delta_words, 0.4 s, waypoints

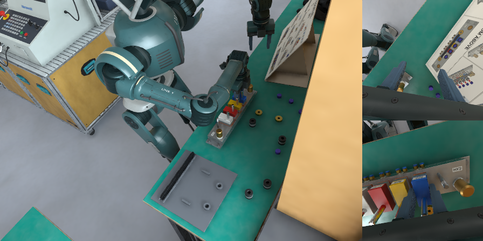R 104 893 837, 0 100 0, 57 0 82, 27. L 223 795 1041, 0 100 0, 100 0 -8, 64. Base. Camera 961, -13 76 63, 99 17 0

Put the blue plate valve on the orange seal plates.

R down 3 close 8 L right 0 B500500500
